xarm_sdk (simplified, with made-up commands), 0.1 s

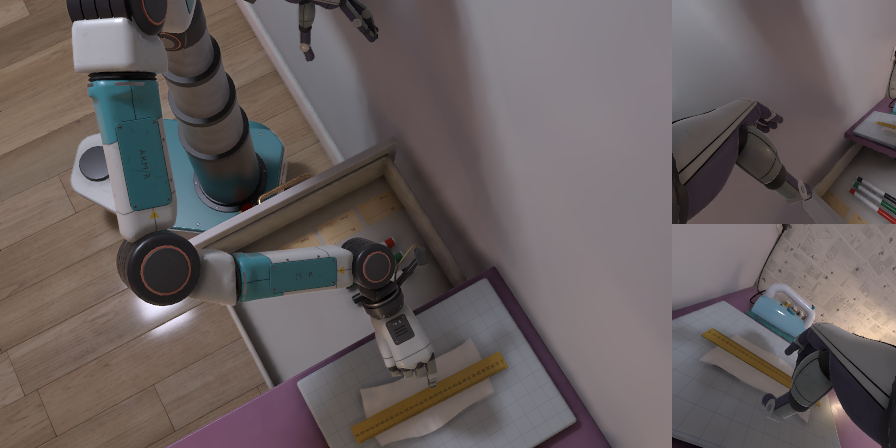R 486 -530 829, 22 -19 -96, 50 -82 28, 42, tips 16 6 120, 15 90 121, 6 36 86, -9 32 78, -18 32 70. L 296 -33 976, 39 -51 -77, -92 -22 -32, 93, tips 15 10 122, 21 -103 119, 4 -105 123, -13 -106 119, -28 -102 98. Camera 371 -744 2108, -4 32 -95, 99 11 0
right.set_servo_cartesian([485.8, -529.8, 828.9, 163.7, -4.9, 33.0])
right.set_gripper_position(384)
right.move_thumb(16.0, 5.9, 120.3)
right.move_index(14.6, 89.9, 121.2)
right.move_middle(6.2, 36.0, 86.5)
right.move_ring(-9.0, 31.5, 78.4)
right.move_little(-18.1, 31.9, 69.8)
left.set_servo_cartesian([295.8, -32.7, 975.8, -157.4, -34.0, -89.5])
left.set_gripper_position(850)
left.move_thumb(15.0, 9.7, 122.0)
left.move_index(21.3, -103.4, 119.1)
left.move_middle(3.9, -104.9, 122.9)
left.move_ring(-12.6, -105.6, 119.4)
left.move_little(-28.4, -101.5, 98.4)

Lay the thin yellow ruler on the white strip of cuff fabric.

right.set_servo_cartesian([471.7, -518.7, 843.4, 158.4, -7.0, 33.6])
right.set_gripper_position(389)
right.move_thumb(14.8, 5.0, 121.1)
right.move_index(14.7, 89.8, 121.3)
right.move_middle(6.2, 36.1, 86.6)
right.move_ring(-9.0, 31.5, 78.0)
right.move_little(-17.9, 32.1, 70.4)
left.set_servo_cartesian([295.8, -32.8, 976.2, -157.3, -34.0, -89.5])
